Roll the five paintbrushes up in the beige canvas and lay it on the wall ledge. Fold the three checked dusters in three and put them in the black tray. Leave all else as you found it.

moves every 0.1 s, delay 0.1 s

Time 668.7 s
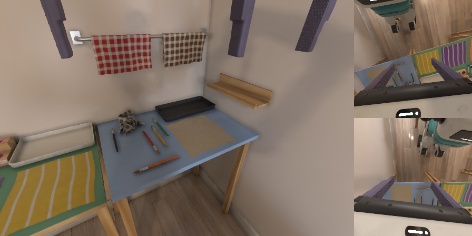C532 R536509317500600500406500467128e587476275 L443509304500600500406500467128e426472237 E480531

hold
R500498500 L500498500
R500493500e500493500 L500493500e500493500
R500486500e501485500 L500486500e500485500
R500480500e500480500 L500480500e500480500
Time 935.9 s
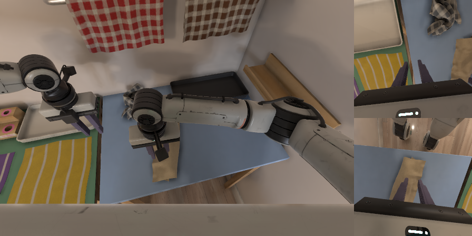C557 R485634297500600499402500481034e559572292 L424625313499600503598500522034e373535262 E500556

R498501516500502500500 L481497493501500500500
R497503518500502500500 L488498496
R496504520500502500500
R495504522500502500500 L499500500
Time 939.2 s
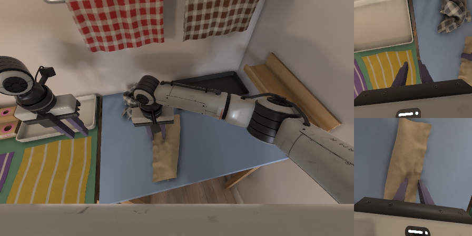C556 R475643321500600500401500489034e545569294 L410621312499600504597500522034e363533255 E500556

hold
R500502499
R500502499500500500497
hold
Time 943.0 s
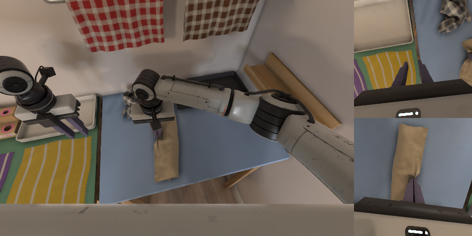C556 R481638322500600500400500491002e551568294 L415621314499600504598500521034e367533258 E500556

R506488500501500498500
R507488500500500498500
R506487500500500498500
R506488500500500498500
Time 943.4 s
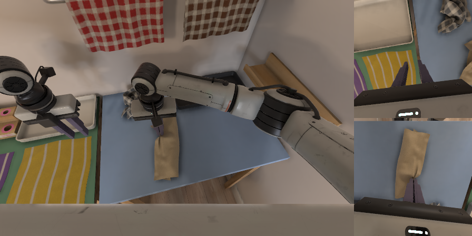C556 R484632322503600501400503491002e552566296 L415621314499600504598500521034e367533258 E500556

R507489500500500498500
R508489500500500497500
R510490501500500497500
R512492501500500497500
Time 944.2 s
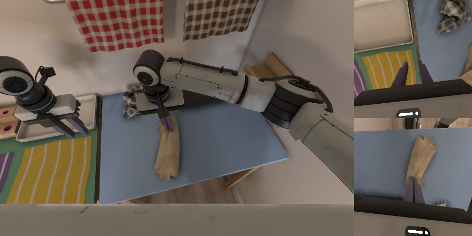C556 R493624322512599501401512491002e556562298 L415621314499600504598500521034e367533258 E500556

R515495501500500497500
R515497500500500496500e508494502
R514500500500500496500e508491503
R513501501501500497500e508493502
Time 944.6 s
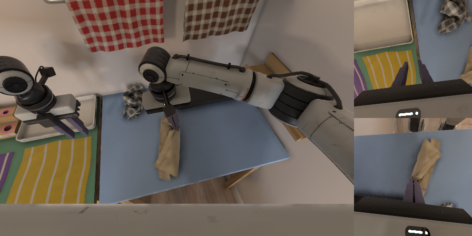C556 R500622322517599501402517492002e559560298 L415621314499600504598500521034e367533258 E500556

R513503501500500497500e508495501
R514505501500500497500e508496501
R514505502500500497500e508496501
R514505501500500497500
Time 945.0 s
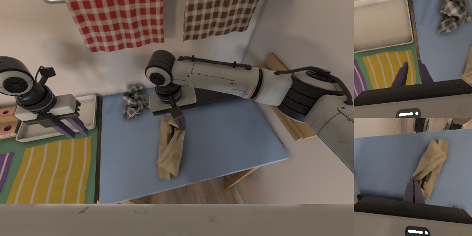C556 R506624323521598502403521491002e563558299 L415622314499600504598500521034e367533258 E500556

R513505501500500497500
R513505501
R513506501500500498500
R513507501501500497500
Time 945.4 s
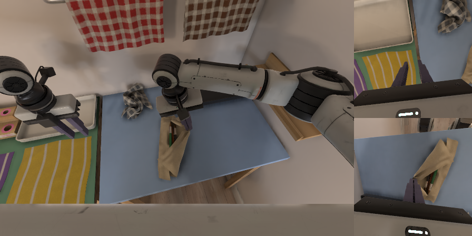C556 R512626323525597502403525491002e566557299 L415621314499600504598500521034e367533258 E500556

R511508500501500497500
R510509500500500498500
R510510501500500498500
R509511501500500498500
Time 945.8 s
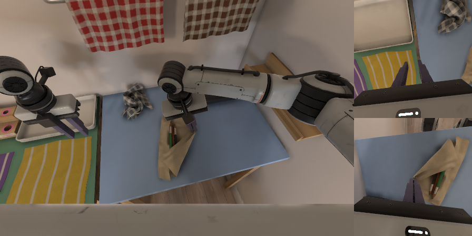C556 R517630323528596503404528492002e568559298 L415621314499600504598500521034e367533258 E500556

R508511500500500498500
R508511500500500498500
R508511500501500498500
R508511500
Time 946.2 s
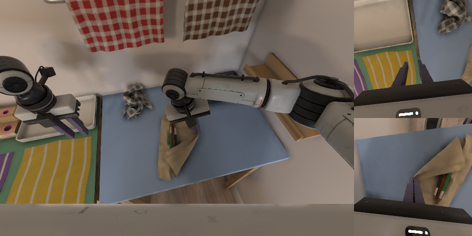C556 R520635323531595503405531492002e570561297 L415621314499600504598500521034e367533258 E500556

R508510500500500499500
R507509500500500498500
R505506501
R502503501
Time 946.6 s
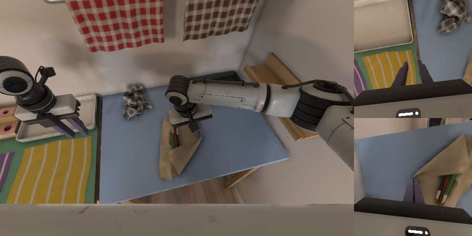C556 R523639323533594503406534492002e571563296 L415621314499600504598500521034e367533258 E500556

R501502500
hold
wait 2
R500499500
R501499500500500500510
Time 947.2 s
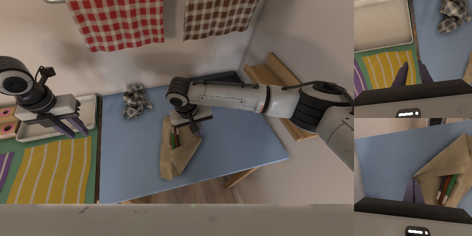C556 R524640323533594503406534492002e571563296 L415621314499600504598500521034e367533258 E500556

R501499500500500500507
R501499501500500500513
hold
R501499500500500500520
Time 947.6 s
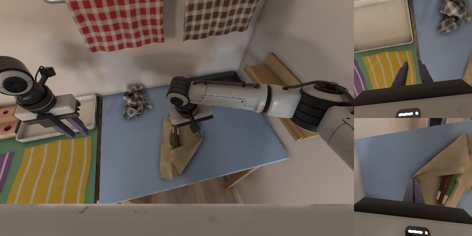C556 R524640323533594503406534492002e571563296 L415621314499600504598500521034e367533258 E500556

R501498500
R501496500
R502494500499500501500
R502492500
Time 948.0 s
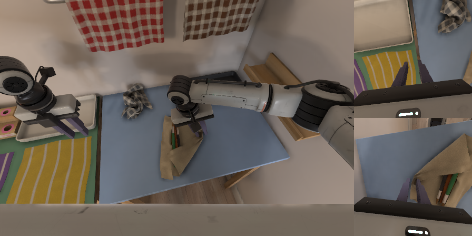C556 R525639324533594504406533492022e572562296 L415621314499600504598500521034e367533258 E500556

R502490500500500501500
R502489499500500502500
R500489498499500503500
R498490498499500503496
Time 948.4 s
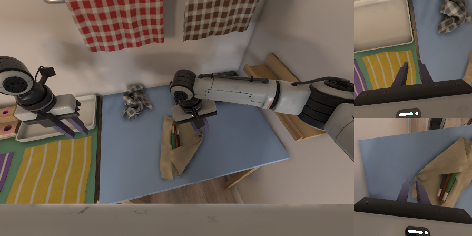C556 R525634323531595503405531492022e575561296 L415621314499600504598500521034e367533258 E500556

R494491497500500503500
R490492494499500504491
R487493492499500505500e501497501
R486495492499500505497e500497501
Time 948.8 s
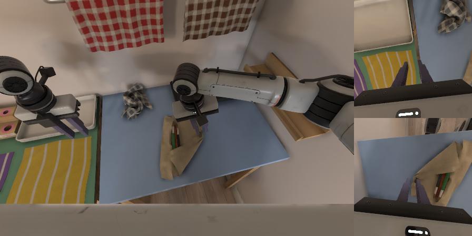C556 R523630322526597502404526491012e577560296 L415621314499600504598500521034e367533258 E500556

R485495492499500505500
R484495492499500506500
R484495491500500506500
R485495491500500505491
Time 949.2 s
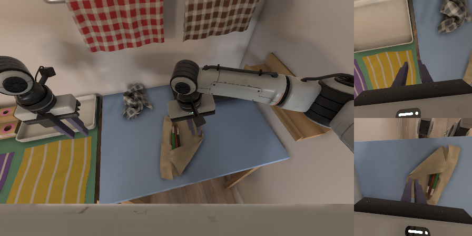C556 R516628318518598501402518491009e576559296 L415621314499600504598500521034e367533258 E500556

R486495493499500505500
R488495494499500504500
R492497495500500503500
R495498497500500502500
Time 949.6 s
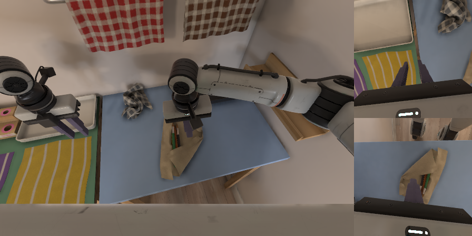C556 R511626315511599501401511491000e576560296 L415621314499600504598500521034e367533258 E500556

hold
hold
hold
R500502501499499500500
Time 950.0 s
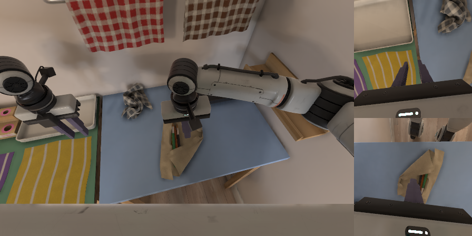C556 R509625314509600501401509491000e576560296 L415621314499600504598500521034e367533258 E500556

R499505502498497499500
R498509504496494498500
R497513505495492498500
R496517506493489498500
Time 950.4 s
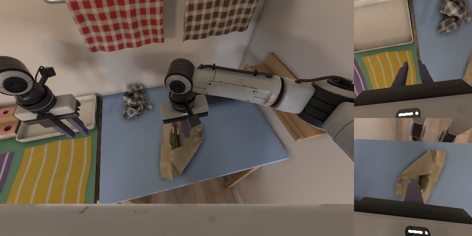C556 R508628316511599497402510484000e574561296 L415621314499600504598500521034e367533258 E500556

R497518507493488498500
R497518507494489498500
R497516505494490498500
R497513503496493498500
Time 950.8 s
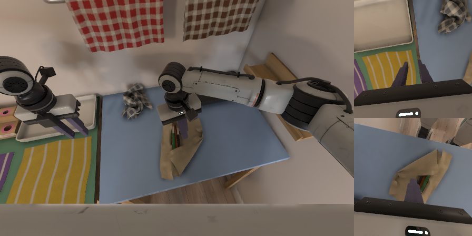C556 R507636318515598488406511467000e567562297 L415621314499600504598500521034e367533258 E500556

R498510501498496499500
R500508500
R500507498
R500507497
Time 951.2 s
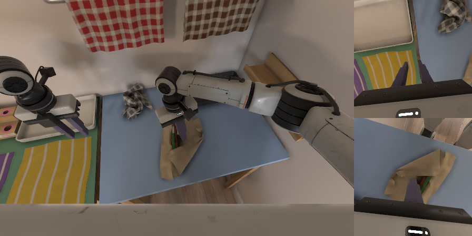C556 R506640319517597486408511461000e562564297 L415621314499600504598500521034e367533258 E500556

R500505496
R502503495
R503502494
R503501494
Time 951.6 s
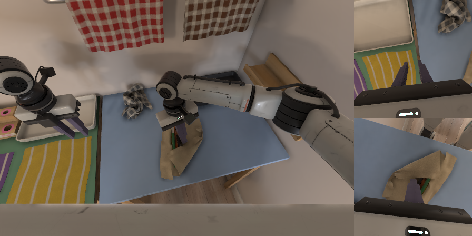C556 R507642317517598486408510461000e563565296 L415621314499600504598500521034e367533258 E500556

R503501493
R504500492
R504500492
R504500492
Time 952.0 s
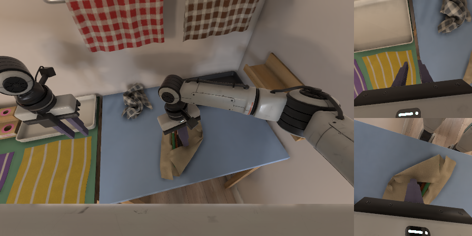C556 R508642313517598486408511461000e566566295 L415621314499600504598500521034e367533258 E500556

R503500492
R503500492e505498500
R504500492
R504500493
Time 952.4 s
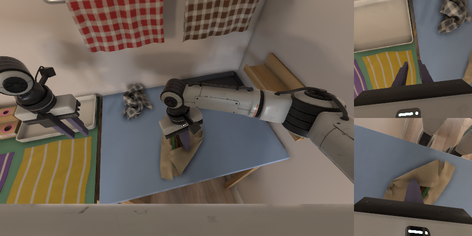C556 R510642310517598486408511461000e568566295 L415621314499600504598500521034e367533258 E500556

R503500492
R503500492
R504500493
R505500494
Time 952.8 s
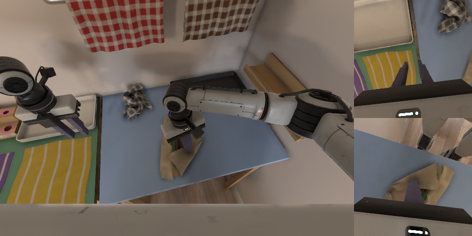C556 R511643306517598486408511461000e571567294 L415622314499600504598500521034e367533258 E500556

R505500493
R506500493
R506500494
R506500495
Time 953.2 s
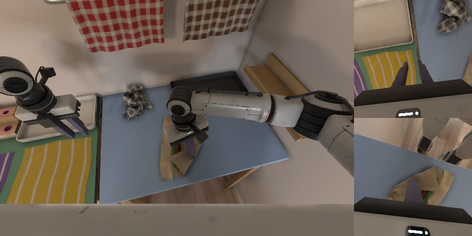C556 R514643304517598486408511461000e574567294 L415622314499600504598500521034e367533258 E500556

R506500494
R506500494
R506500494
R506500494
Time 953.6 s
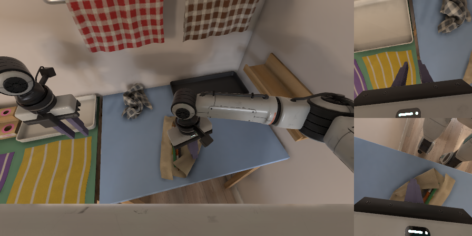C556 R516642301517598486408510461000e577568293 L415622314499600504598500521034e367533258 E500556

R506500494
R506500494
R506500494
R506500494
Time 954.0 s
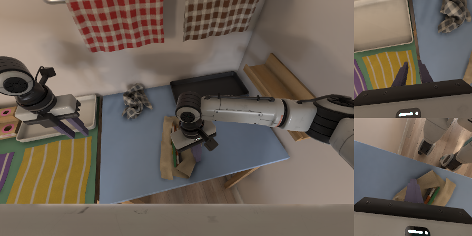C556 R519642298517598486408510461000e580568292 L415622314499600504598500521034e367533258 E500556

R505500493
R503500493
R503500493
R503500493
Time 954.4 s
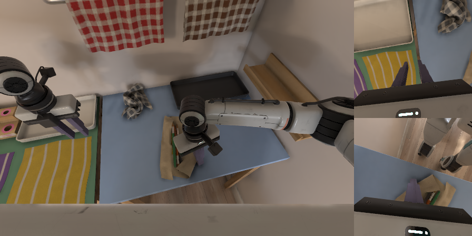C556 R521642295517598486408510461000e582568291 L415622314499600504598500521034e367533258 E500556

R502500492
R501500492
R501500492
R501500492
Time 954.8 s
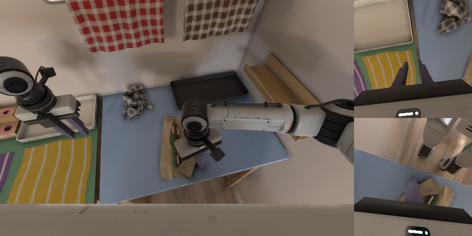C556 R521642292517598486408511461000e584569290 L415622314499600504598500521034e367533258 E500556

R502500492
R502500492
R501500492
R501500492
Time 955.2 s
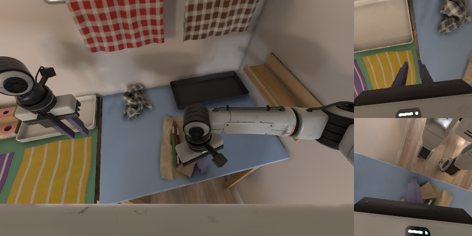C556 R522642288517598486408511461000e585570289 L415622314499600504598500521034e367533258 E500556

R502500492
R502499493e502498501
R501497494
R500494496
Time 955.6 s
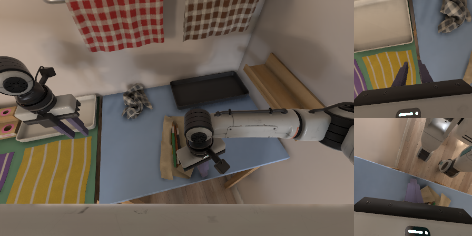C556 R523642285517598486408511461000e586570289 L415622314499600504598500521034e367533258 E500556

R500491497
R501490498
R501489498
R500489499
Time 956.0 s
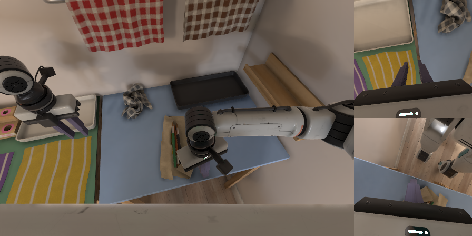C556 R523638284517598486408510461000e586568289 L415621314499600504598500521034e367533258 E500556

R500490500
R500493499
R500496499
hold
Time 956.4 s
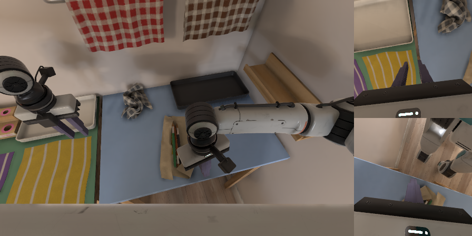C556 R523634283517598486408510461000e587567290 L415621314499600504598500521034e367533258 E500556

hold
hold
R499499502
R497498505501501500500
R495497510502501500500
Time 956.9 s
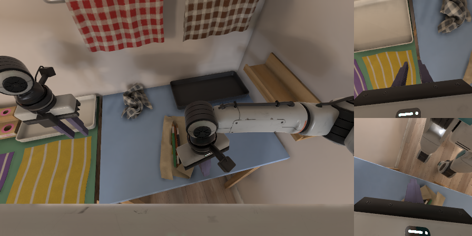C556 R523634284517598486408511462000e586567290 L415621314499600504598500521034e367533258 E500556

R492495513503502500500
R490493517504503500500
R489493519504503501500
R489494520504503501500
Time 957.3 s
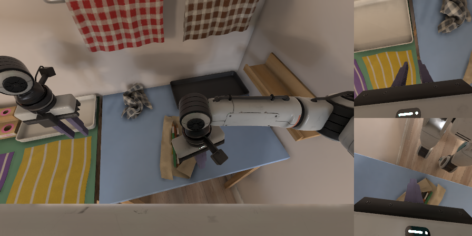C556 R519631290517598490407512465000e583565292 L415621314499600504598500521034e367533258 E500556

R489496520504503500500
R490498520504503500500
R491500519503503501500
R491502519502503501500
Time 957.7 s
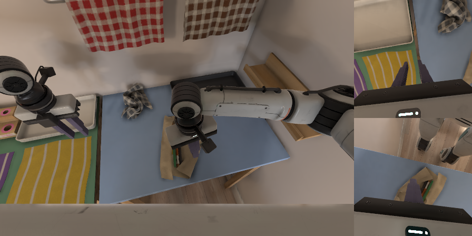C556 R515630299516599495405514471000e579564294 L415621314499600504598500521034e367533258 E500556

R491503519502503500500
R492503517503503500500
R493503514502503500500
R496503510501502500500
